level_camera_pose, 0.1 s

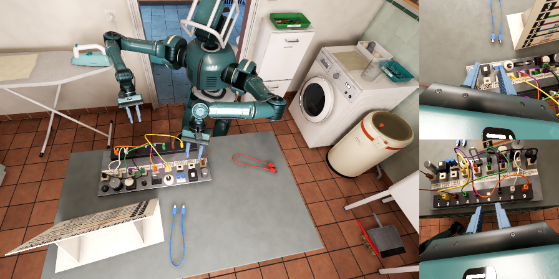R -317 779 639, 19 79 -58, -96 1 -29, 28. L -22 736 422, -9 87 -48, -98 -1 18, 40. Base. Camera 968, 5 82 57, 100 -6 0
R421695410519579442404501471028 L494684355491587452402499518040 B500500500

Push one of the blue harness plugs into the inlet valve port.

L492695345490587451402499519040
